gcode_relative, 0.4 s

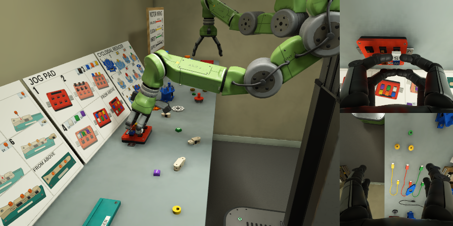R 376 -513 206, 0 0 -100, 99 12 0, 126, tips 18 -74 147, 18 74 147, -18 74 147, -18 -74 147. L 580 141 45, 37 -1 -93, 1 100 0, 12, tips 19 13 131, 18 -15 131, -18 -5 131, -18 7 131. Base. Camera 300 885 445, 19 -90 -40, -98 -20 -1

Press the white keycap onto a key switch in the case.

T2 G91 G1 X-0.3 Y-0.1 Z-2.6 A0.0 B0.0 C0.0 S0.0
